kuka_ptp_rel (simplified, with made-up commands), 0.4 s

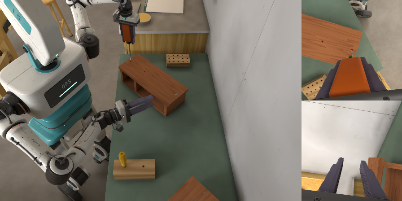R joints 77 7 -112 110 -36 -50 -157, 400 241 217, 48 88 0, 0 0 -100, 40. L joints 78 147 -53 131 -62 105 -85, 89 485 280, 1 0 -100, -97 -23 -1, 42. Torso joints 364. Base. Camera 838 -385 1180, -36 51 -78, 83 56 -1

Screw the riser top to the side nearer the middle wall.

R: PTP_REL {A1 -0.12, A2 0.01, A3 -0.05, A4 -0.07, A5 -0.16, A6 0.01, A7 0.05}
L: PTP_REL {A1 1.14, A2 0.15, A3 -2.28, A4 1.16, A5 -1.61, A6 -0.93, A7 0.05}
L: GRIP(31.7)
SET_torso({t1 0.8})
